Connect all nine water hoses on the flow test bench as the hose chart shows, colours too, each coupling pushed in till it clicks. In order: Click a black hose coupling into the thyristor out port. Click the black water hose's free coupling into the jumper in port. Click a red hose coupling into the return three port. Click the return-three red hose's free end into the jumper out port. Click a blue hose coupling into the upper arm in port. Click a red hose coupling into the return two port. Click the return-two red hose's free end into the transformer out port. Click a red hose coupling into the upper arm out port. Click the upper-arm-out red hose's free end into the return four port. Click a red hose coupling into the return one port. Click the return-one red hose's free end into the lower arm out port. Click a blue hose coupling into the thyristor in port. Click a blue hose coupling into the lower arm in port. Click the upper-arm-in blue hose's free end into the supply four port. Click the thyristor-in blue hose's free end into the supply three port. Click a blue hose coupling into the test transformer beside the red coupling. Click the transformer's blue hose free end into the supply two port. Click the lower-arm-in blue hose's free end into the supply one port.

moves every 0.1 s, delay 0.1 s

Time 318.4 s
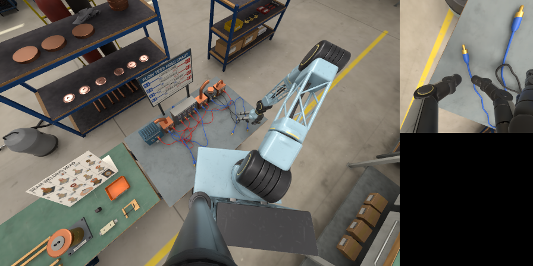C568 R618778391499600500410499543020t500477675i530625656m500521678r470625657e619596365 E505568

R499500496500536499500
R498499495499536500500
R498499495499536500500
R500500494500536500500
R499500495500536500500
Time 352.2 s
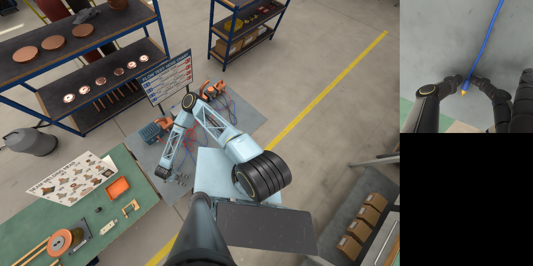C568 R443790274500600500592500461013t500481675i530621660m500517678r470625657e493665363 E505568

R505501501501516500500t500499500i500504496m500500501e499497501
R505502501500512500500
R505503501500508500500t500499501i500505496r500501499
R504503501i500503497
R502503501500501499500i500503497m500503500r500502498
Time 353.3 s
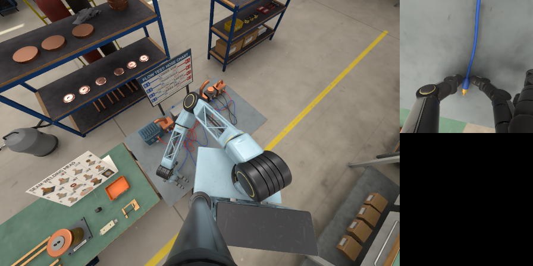C568 R445790275499600500583501444014t500481675i530625657m500518678r470623659e495666364 E505568

R512500510500507499500t500497501
R511502509500507499500
R507503505t500498501
R504503502
hold
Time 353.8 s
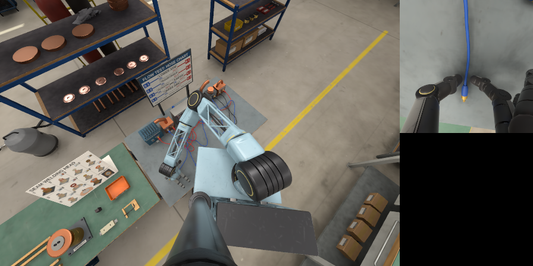C568 R449790279500600500576500436015t500479676i530625657m500518678r470623659e501667367 E505568

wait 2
R500501499t500500501r500502498
R498500497t500505500m500496500
Rt500506500
R499502498t500506499m500496500
Rt500506499m500496500
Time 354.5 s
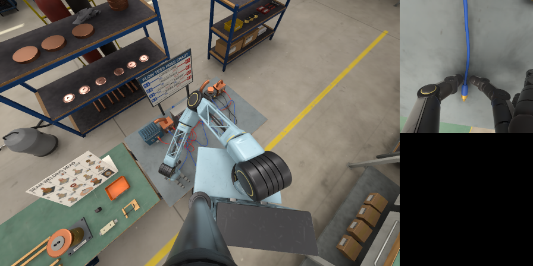C568 R449790278500600500576500436010t500483676i530625657m500516678r470622660e500667366 E505568

Rt500505500m500496500
Rt500505500m500496500
Rt500504500m500495500
Rt500505500m500494500
Rt500506499m500493499
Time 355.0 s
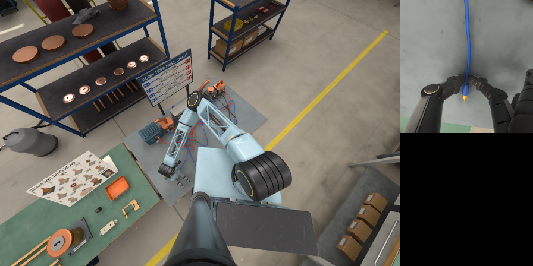C568 R448790278500600501576500435002t500487676i530625657m500512679r470622660e500667366 E505568

Rt500505498m500492497
R501501499t500514494i500494505m500480491r500499500
R502495500t500521489i500493506m500469483r500496503
R503488501t500524488i500493506m500466480r500493505
R503481503i500492506r500494504
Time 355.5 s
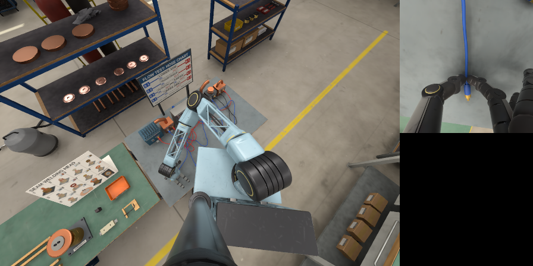C568 R449789278500600500576500436000t500488677i530621660m500510679r470617664e500666366 E505568

R502480503i500492506m500467481r500497502
R501481503i500492506r500499500
R501484502i500492505
R501490501i500492505
Ri500493504r500504497
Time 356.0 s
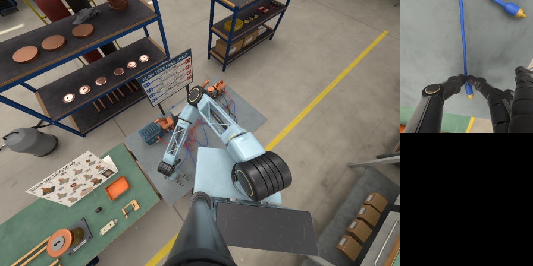C568 R450780279500600500577500436000t500488677i530609669m500510679r470604673e501660369 E505568

R501500500i500493504
hold
Ri500496502
hold
Ri500498501
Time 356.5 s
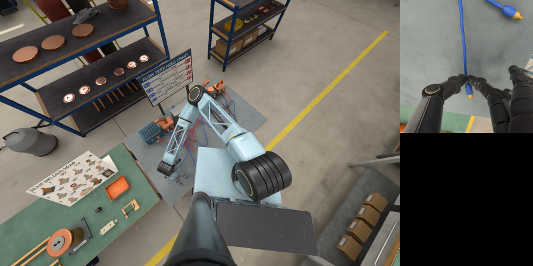C568 R450779280501600500577500436000t500488677i530599675m500510679r470602674e501659370 E505568

Ri500498501
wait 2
Ri500499500e496495500
Re486483498
Ri500498500e478474496
R499499500e475469495
Re475471493
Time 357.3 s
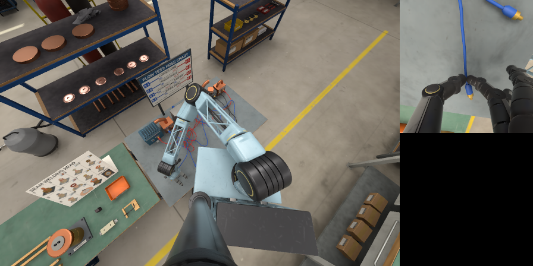C568 R450779279500600500577500436000t500488677i530595676m500510679r470602674e494651368 E505568

Re474470491
Re475471490
Re476472489
Re475471487
R500500500e475471486
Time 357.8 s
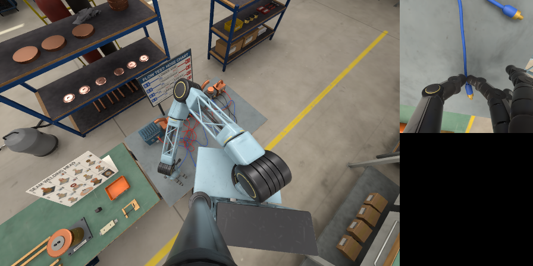C568 R450779279500600500577500436000t500488677i530595676m500510679r470602674e484639364 E505568

Re476474484
Re477476483
R500499500500500500500e477475482
Re478477481
Re478475480
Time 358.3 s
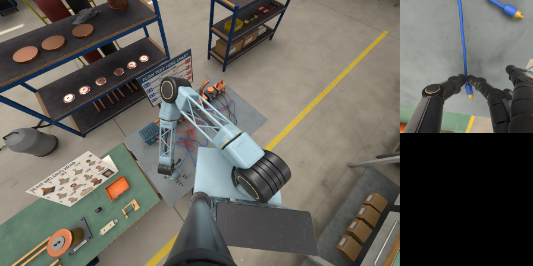C568 R450779279501600500577500436000t500488677i530595676m500510679r470602674e471626356 E505568

Re478477478
R500500500e480479479
Re480480477
Re480482475
Re481482475
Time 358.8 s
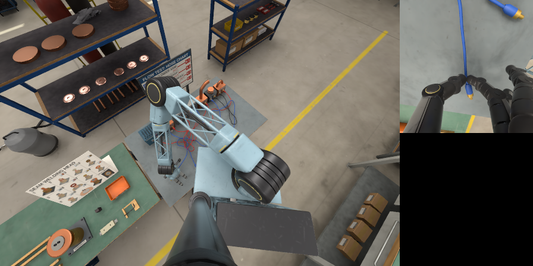C568 R450779279501600500577500436000t500488677i530595676m500510679r470602674e461615345 E505568

Re482483475
Re483484475
Re484486475
Re485487475
R499499499500500500500e486488475
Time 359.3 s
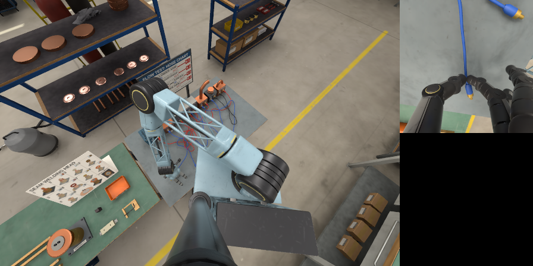C568 R450779280501600500577500436000t500488677i530595676m500510679r470602674e452607333 E505568

R499499500e487488476
Re487489475
Re488491476
Re489493476
Re490493477
